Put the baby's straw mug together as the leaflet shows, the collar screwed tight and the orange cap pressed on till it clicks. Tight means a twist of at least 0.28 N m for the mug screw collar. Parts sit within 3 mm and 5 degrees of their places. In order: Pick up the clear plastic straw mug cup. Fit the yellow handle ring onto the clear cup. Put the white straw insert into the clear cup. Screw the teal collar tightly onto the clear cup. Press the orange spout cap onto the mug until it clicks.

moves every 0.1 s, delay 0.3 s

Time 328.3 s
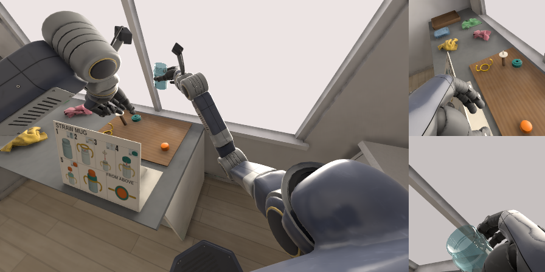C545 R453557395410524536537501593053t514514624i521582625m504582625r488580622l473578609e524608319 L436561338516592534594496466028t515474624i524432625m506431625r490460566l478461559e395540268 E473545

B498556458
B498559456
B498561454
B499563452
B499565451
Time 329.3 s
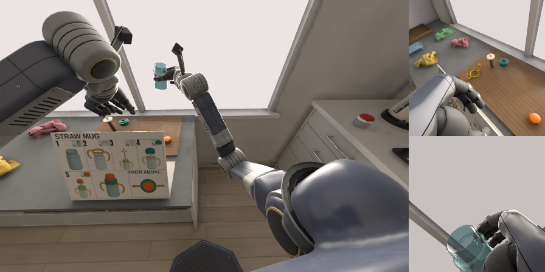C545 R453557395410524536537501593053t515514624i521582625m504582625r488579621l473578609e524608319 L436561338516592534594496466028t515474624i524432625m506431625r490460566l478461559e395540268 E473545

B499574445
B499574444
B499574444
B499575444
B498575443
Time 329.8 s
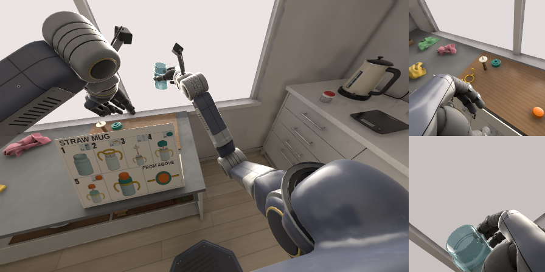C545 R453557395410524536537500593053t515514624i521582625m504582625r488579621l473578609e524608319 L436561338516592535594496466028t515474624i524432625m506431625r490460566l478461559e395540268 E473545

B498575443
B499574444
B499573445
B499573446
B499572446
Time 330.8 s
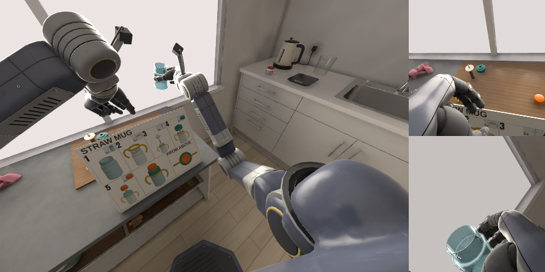C545 R453557395410524536537500593053t515514624i521582625m504582625r488579621l473578609e524608320 L436561338516592535594496466028t515474624i524432625m506431625r490460566l478461559e395540268 E473545

B498560455
B499558456
B499555458
B498552461
B498549463
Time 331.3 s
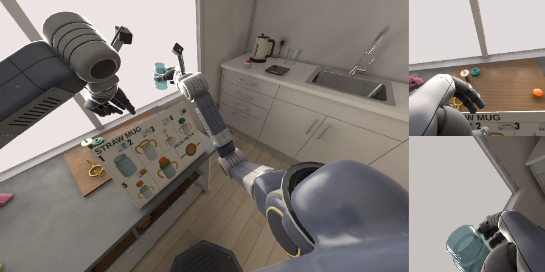C545 R453557395410524536537500593053t515514624i521582625m504582625r488579621l473578609e524608319 L436561338516592535594496466028t515474624i524432625m506431625r490460566l478461559e395540268 E473545

B498546465
B498543468
B499539471
B499535473
B498532476
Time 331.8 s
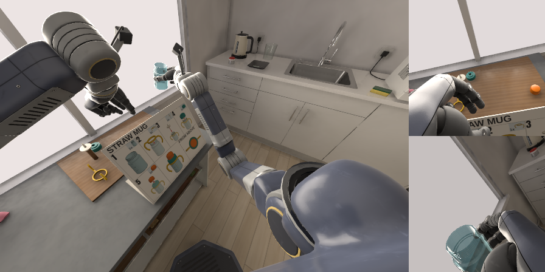C545 R453557395410524536537500593053t515514624i521582625m504582625r488579621l473578609e525608319 L437561338516592535594496466028t515474624i524432625m506431625r490460566l478461559e395540268 E473545

B498529479
B499525482
B499520484
B499516487
B499512491
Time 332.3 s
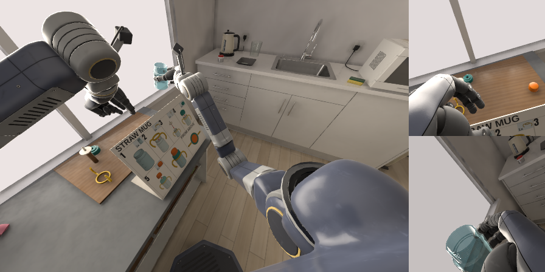C545 R453557395410524536537500593053t515514624i521582625m504582625r488579621l473578609e525608319 L437561338516592534594496466028t515474624i524432625m506431625r490460566l478461559e395540268 E473545

B500509494
B500505496
hold
hold
hold
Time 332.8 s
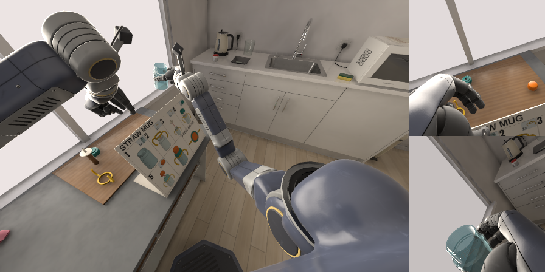C545 R453557395410524536537500593053t515514624i521582625m504582625r488579621l473578609e525608319 L437561338516592535594496466028t515474624i524432625m506431625r490460566l478461559e395540268 E473545

E509499
E533495
E565491
E595487
E610485
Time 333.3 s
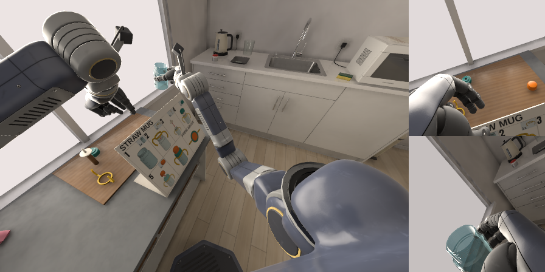C545 R454557395410524536538501593053t515514624i521582625m504582625r488579621l473578609e525608319 L437561339517592534594496465028t515474624i524432625m506431625r490460566l478461559e395540268 E474545

E605485
E581489
hold
hold
hold
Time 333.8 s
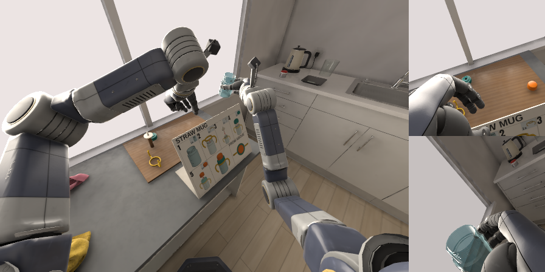C542 R533559396436524573575500566053t515514624i521582625m504582625r488579621l473578609e562609296 L493563353530592523568496427028t515474624i524432625m506431625r490460566l478461559e424541309 E500541

hold
hold
hold
hold
R496499495500498500500 L494500499502505501500
R491498491500495500500 L488502499505511502500
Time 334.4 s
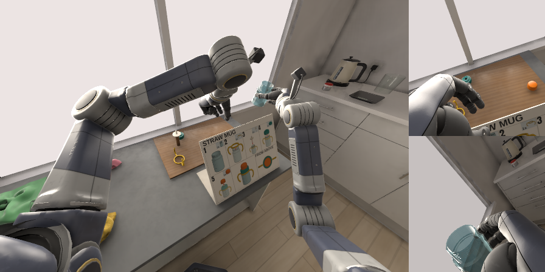C540 R560559388448524582585500553053t515514624i521582625m504582625r488579621l473578609e573610284 L513563352534592518555496417028t515474624i524432625m506431625r490460566l478461559e438542319 E510540

R484498486500490500500 L479504499509518503500
R477497481501486500500 L471506498513525503500
R473497476501484500500 L463510497516531505500e430530478
R470497474501482500500 L459512495518533506500e423538465
R470497474501481500500 L457515493520533507500e427547453
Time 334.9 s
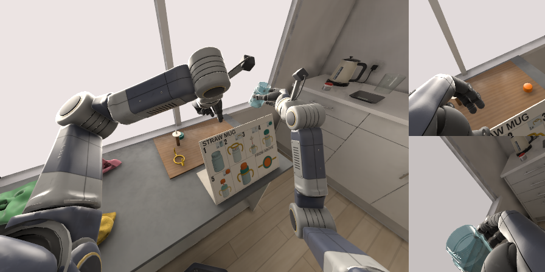C540 R555559383440524576578501562053t515514624i521582625m504582625r488579621l473578609e573611283 L507565352534592520536507407028t515474624i524432625m506431625r490460566l478461559e428545318 E510540

R471498475501482500500 L457518492522532509500e435555441
R471497475501482500500 L458522490523530511500e448555432
R471498475501481501500 L459526489525527514500e457542423
R473498476501482502500 L463532489526523517500e469527424
R476498478502485502500 L467537489526519521500e480517432
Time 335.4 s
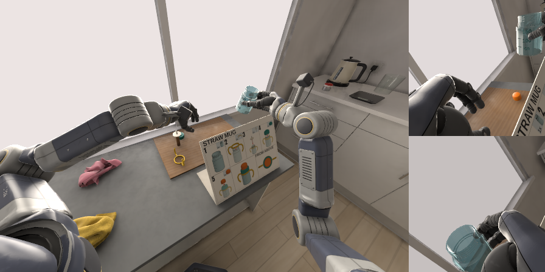C540 R538558369418523553554499584053t515514624i521582625m504582625r488579621l473578609e575614279 L485573350537587532475542413028t515474624i524432625m506431625r490460566l478461559e391567297 E510540

R482498484502489501500 L474542490525513525500e490514448
R489499490501492500500 L482547492523507528500
R495499495500496500500 L492551494520503530500
L500552496516500531500
L507551498513496531500
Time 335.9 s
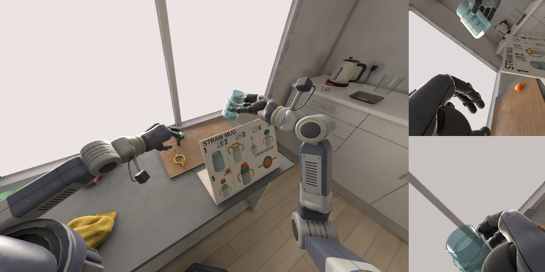C540 R525556358406520529529498596053t515514624i521582625m504582625r488579621l473578609e575615278 L466593346520577561430555454028t515474624i524432625m506431625r490460566l478461559e376582260 E510540

L512549501510494530500
L515544506507494524500
L516539511504496517500
L514532515502498510500
L511525516501499504500
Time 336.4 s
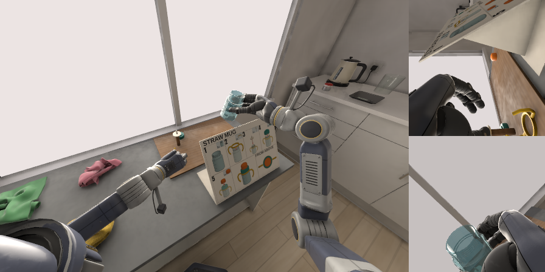C540 R524556357406520527527498596053t515514624i521582625m504582625r488579621l473578609e575615279 L467620346479558578410519461028t515474624i524432625m506431625r490460566l478461559e389609255 E510540

L508517512
L505511508
hold
hold
hold
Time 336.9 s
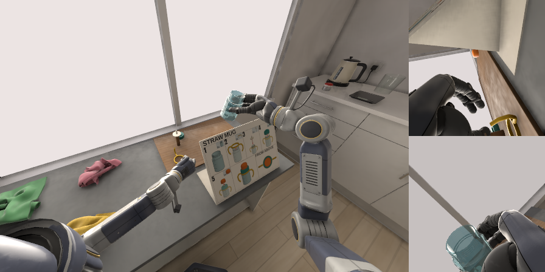C540 R524556357406520527527498596053t515514624i521582625m504582625r488579621l473578609e574615278 L473635354469552579410509458028t515474624i524432625m506431625r490460566l478461559e401621260 E510540

L500500499
L500500500t500497500i500504500m500503500
L499502503t500495500i500505500m500505500
L497504507i500505500m500505500
L495507513t500499500i500501500m500501500
L493510517t500496499i500503499m500502499r500500499l501500499
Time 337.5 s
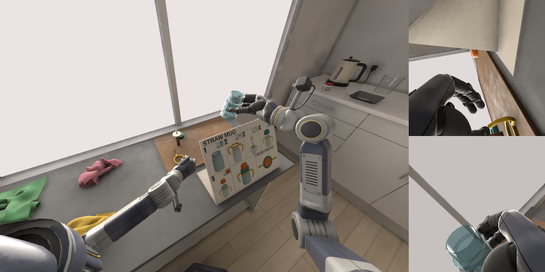C540 R524556357406520527527498596053t515514624i521582625m504582625r488579621l473578609e574615279 L473636355469552579410509458025t515473624i524434626m506433625r490460566l478461559e402622260 E510540

L493511516t500501500i500501500m500501500r500500499l501500500
Rt503524496m500492499r500499500 L494509513t500496499i500503499m500503499l500500499
L497505508t500494498i499504499m500504499r500500497l500500497
L498502504t500500501i500502500m500502500r500500501l500500501
L499501501t500499501i500502501m500503501
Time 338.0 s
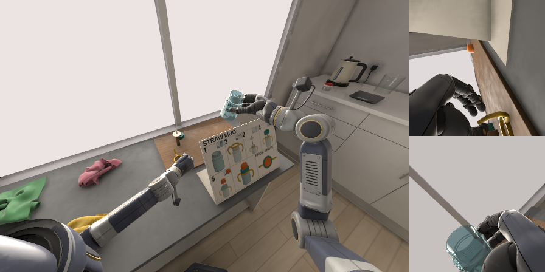C540 R524556357406520527527498596053t515514624i521582625m504582625r488579621l473578609e574615278 L470641363469553579410509458017t515469624i524438625m506437625r490460565l479461559e402621263 E510540

L500500500i501502501m500503501r500500502
Rt500524496i499486499 Lt500496500i500504500m500504500
Lt500496500i500505500m500505500
Lt500496500i500505500m500505500
Lt500501500m500505500
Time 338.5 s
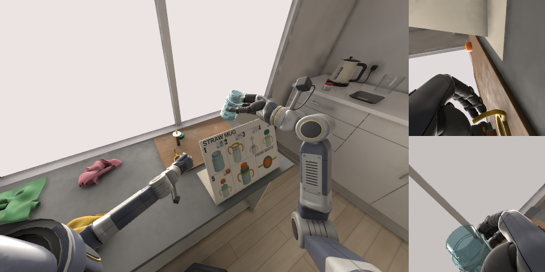C540 R524556357406520527527498596053t516514624i521582625m504582625r488579621l473578609e574615278 L469642365469553579410509458010t515466624i524442626m506442625r490460566l479461560e402621264 E510540

Lt500496499i499502499m500501499l500500499
Lt501491497i499503498m500502498r500500497l500500497
Lt501489497l501500497
Lt501489497i499504499m500504498r500500497
L500495499t501491497r500500497l501499497
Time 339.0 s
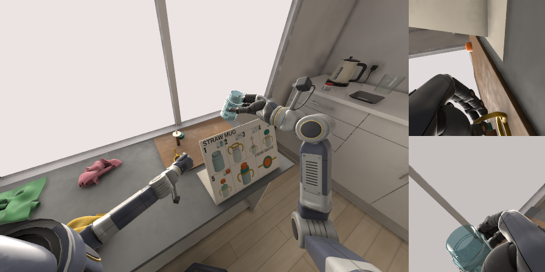C540 R524556357406520527527498596053t516514624i520582626m504582625r488580621l473578609e574615278 L469642365469552579410509458005t515466625i524446626m506445626r490460566l479461559e402621264 E510540

L500489499i499505498r500500497
L500476500t500492498r500500497
L500464499r500500497l500500498
L501464498
L501471499i499504499r500499497l500500498
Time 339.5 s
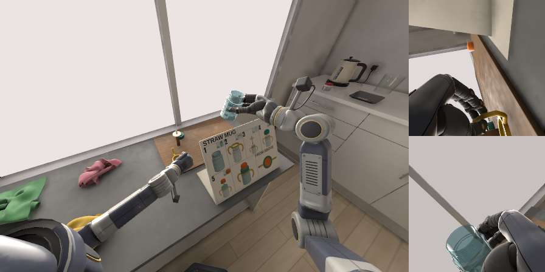C540 R524556357406520527527498596053t516514624i520582626m504582625r488580621l473578609e574615278 L469639365469553579410509458003t515463624i524445625m507445625r490460561l479460555e401620265 E510540

L500483499
Rt500524495 L500493499
Lt501492497r499499499l500499499
hold
hold
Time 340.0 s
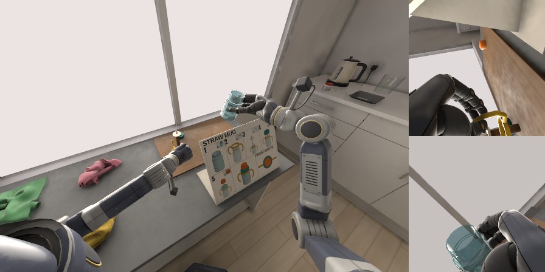C540 R524556357406520527527498596053t516514624i520582626m504582625r488580621l473578609e574615278 L469625365469553579409509459003t515463624i524445626m507445625r491459557l479460552e397613273 E510540

L500495498499499499500r500498499l500499499
L499488498497498498500
L498477498493497495500
L498467497490497492500
L497458496487496490500
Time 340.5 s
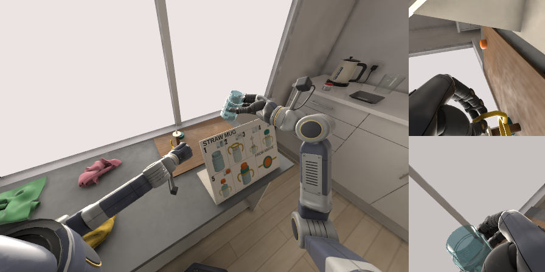C540 R524556357406520527527498596053t515514624i520582626m504582625r487580621l473578609e574615278 L469623365469554578410510457003t515463624i524445626m507445625r490458556l478458551e397613273 E510540

L496451496485494488500
L497448497483494486500
L498448498482494485500e500461530
L498448498483494485500
L498448499483494484500
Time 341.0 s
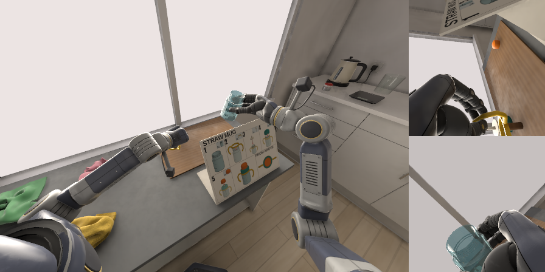C540 R524556357406520527527498596053t515514624i520582626m504582625r487580621l473578609e575615278 L467603363475575561416514447003t515463624i524445626m507445625r490457556l478458551e394600286 E510540

L498450500482493483500
L499452501482493483500e508470519
L500453502483493482500e507472515
L500454502483493480500e510476514
L501456503482493479500e511479513
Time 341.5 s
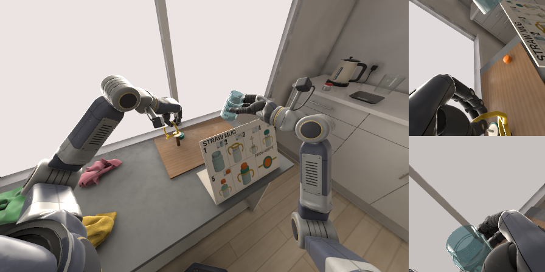C540 R524557357406520527527498596053t515514624i520582626m504582625r487580621l473578609e574615278 L467576362496595529429518432003t515463624i524445626m507445625r490457556l478458551e396582300 E510540

L503458503482493478500e512483512
L505461503482492476500e511486510
L506463503481492475500
L508466503481492473500
L511470502482491472500
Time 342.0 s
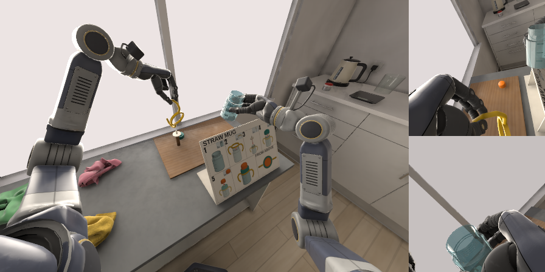C540 R524556357406520527527498596053t515514624i520582626m504582625r487580621l473578609e575615278 L469552363533594498446517418003t515463624i524445626m507445625r490457556l478458551e402568307 E510540

L513475501482491471500
L516479500483491470500
L518485500484491470500e507531499
L520489499485492469500e508536497
L523493498485492469500
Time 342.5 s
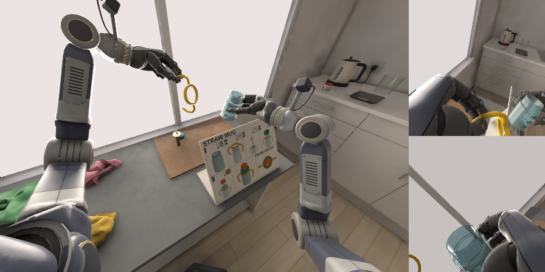C540 R524557357406520527527498596053t515514624i520582626m504582625r487580621l473578609e574615278 L476534364577560478467508406003t515463624i524445626m507445625r490457556l478458551e407570311 E510540

L526497497486491469500
L530501496488492471500
L534504495490493475500
Rt499523495m501491498 L538507494493495481500
L539510494496497486500
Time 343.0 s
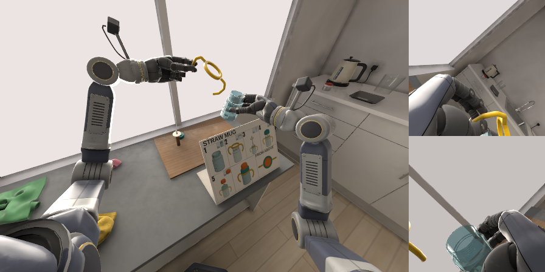C540 R524556357406520527527498596053t515514624i520582626m504582625r487580621l473578609e575615278 L490528364599501484484495401003t515463624i524445626m507445625r490457556l478458551e413590309 E510540

L536512495498498492500e519516496
L530514495499499497500t502492498i499505498m499505498
Rt502524496i500487498 L520514496
L512514497
L505512499
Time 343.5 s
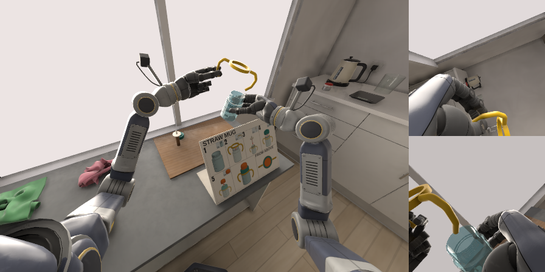C540 R523557357406520527527498596053t513514624i520582626m504582625r487580621l473578609e574615278 L509532362596473491488489401003t515463624i524445626m507445625r490457556l478458551e425606305 E510540

L500508499
L499504499
Rt503525496m500492498
hold
hold
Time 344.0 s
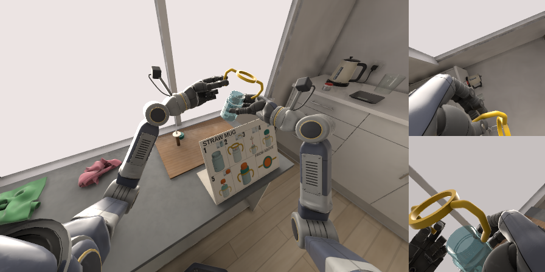C540 R523557357406520527527498596053t513513624i521581625m504582625r487580621l473578609e574615278 L513539361596473492488489401003t516463624i524446625m506446625r490457556l478458551e429611302 E510540

L500500498500498499500
L500502497501497497500
L500506496502496496500t499496499
L499509497503495496500t499497499m501500500
L497512498t499500502i500502501m501500502r500503510l501503509
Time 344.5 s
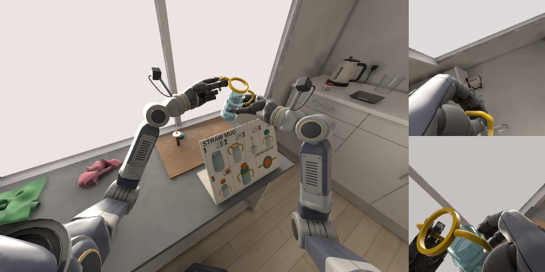C540 R523557357406520527527498596053t514514624i521582625m504582625r487580621l473578609e574615278 L513539361596472493490489401000t517458623i523448624m506449624r490457556l478458551e429612302 E510540

L496515499501499499500
L495518501t499498501m500501501
L495518501t500495498i499503499m500503499r500500502l500500502
L496514500t500493497i499504498m499504498r500499498l500500498e496506491
Rt503524496 L497509499t500490496i499506498m499505498r500500497e496503494
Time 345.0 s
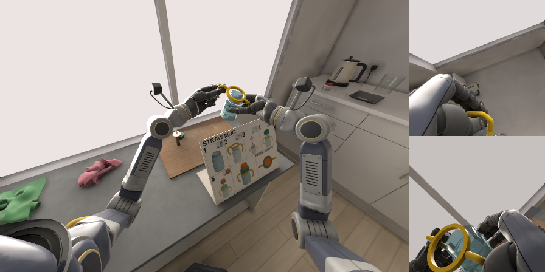C540 R524557357406520527527498596053t514514624i521582625m504582625r487580621l473578609e574615278 L512545361595468497495492400000t516459625i524448626m507449625r490460565l479461559e431619295 E510540

L499504499t500491497i499505498m499504498r500500497l501500497
Lr500500497l501499497
L500500499r500500497
Lr500500497l500500498
Lr500500497l500500498
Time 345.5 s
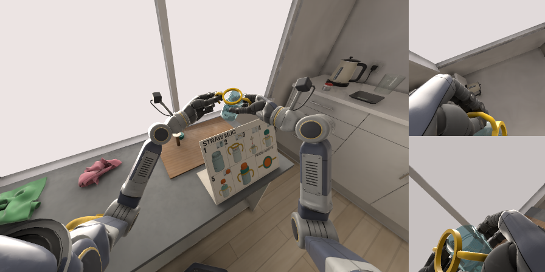C540 R524557357406520527527498596053t515514624i521582625m504582625r488580621l473578609e574615278 L511551362595467497495492400000t515458624i524450625m506451625r490460563l479461557e430622291 E510540

L500498498500500501500l500500498
L499497497497499504500r500499497l500499498
L498495496493498508500l500499498
L497494495490497512500
L497493495489496514500r499499499l500499499
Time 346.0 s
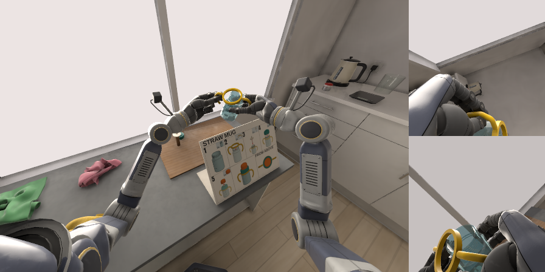C540 R524557357406520527527498596053t516514624i521582625m504582625r488580621l473578609e574615278 L511551361595469498495492400000t515458624i524450625m506451625r490460558l479460553e429622291 E510540

L497493495489496514500
L497493495490496514500r500498499
L499493496491496511500
L501495497493495508500
L503497499496495506500
